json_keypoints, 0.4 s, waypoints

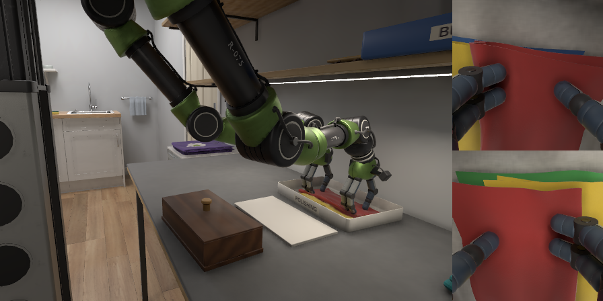R 701 -70 826, -7 0 -100, -100 3 7, 43, tips 0 -34 145, 12 28 147, -12 26 146. L 704 102 826, -6 0 -100, 100 0 -6, 41, tips 0 32 145, 12 -27 147, -12 -26 147. Base. Camera 6 -589 1147, 44 88 -20, 90 -45 1
{"right": {"points": [708.7, -70.0, 945.2, 732.2, -70.6, 823.4, 669.0, -68.5, 827.7], "thumb": [0.0, -33.7, 145.2], "index": [11.5, 27.8, 146.7], "middle": [-11.5, 25.6, 146.1]}, "left": {"points": [711.3, 101.5, 945.9, 734.1, 101.8, 824.2, 673.1, 101.8, 828.1], "thumb": [0.0, 31.8, 145.2], "index": [11.5, -26.6, 146.6], "middle": [-11.5, -26.2, 146.8]}, "base": [0.0, 0.0, 0.000]}

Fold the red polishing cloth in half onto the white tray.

{"right": {"points": [701.2, -69.8, 943.3, 734.4, -70.8, 821.1, 653.5, -68.0, 826.0], "thumb": [0.0, -41.9, 145.2], "index": [11.5, 33.8, 146.8], "middle": [-11.5, 40.3, 147.0]}, "left": {"points": [702.3, 102.1, 944.1, 732.3, 102.3, 822.1, 658.4, 102.2, 826.4], "thumb": [0.0, 39.1, 145.5], "index": [11.5, -32.7, 146.5], "middle": [-11.5, -32.2, 146.8]}, "base": [0.1, 0.0, 0.000]}
